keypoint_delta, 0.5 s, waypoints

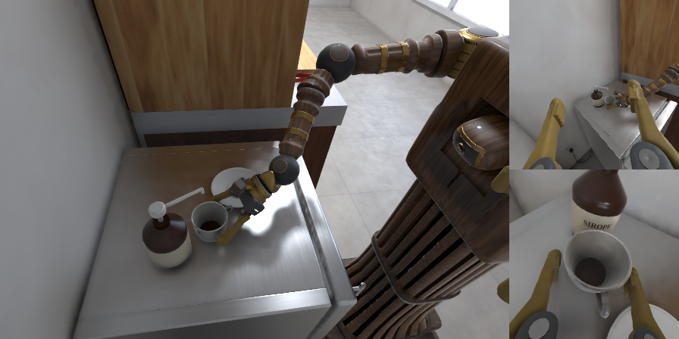R -67 561 364, -76 54 -35, -41 0 91, 100. L 232 186 122, -88 12 47, 46 -8 88, 100. Camera 1453, 4 72 70, 100 -5 0

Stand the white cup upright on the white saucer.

R500501499483501538516500465 L500500500500500500500500500
